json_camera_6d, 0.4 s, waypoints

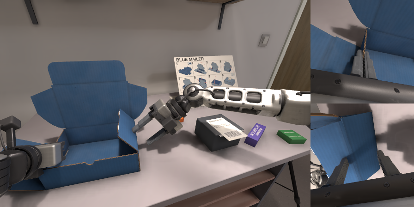R -39 105 419, -78 62 11, 59 65 47, 64. L -304 135 395, -18 10 98, 98 -10 19, 2. Base. Camera 348, 0 -90 -44
{"right": {"position": [-0.039, 0.105, 0.419], "rotation": [-0.217, -0.431, 0.876, 0.593, 0.654, 0.469], "gripper": 0.064}, "left": {"position": [-0.304, 0.135, 0.395], "rotation": [-0.112, -0.991, 0.080, 0.978, -0.095, 0.186], "gripper": 0.002}, "base": [0.000, 0.000, 0.000]}

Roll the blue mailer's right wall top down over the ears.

{"right": {"position": [-0.071, 0.099, 0.409], "rotation": [-0.219, -0.428, 0.877, 0.833, 0.385, 0.396], "gripper": 0.065}, "left": {"position": [-0.304, 0.145, 0.400], "rotation": [-0.118, -0.986, 0.118, 0.977, -0.094, 0.189], "gripper": 0.000}, "base": [0.000, 0.000, -0.001]}
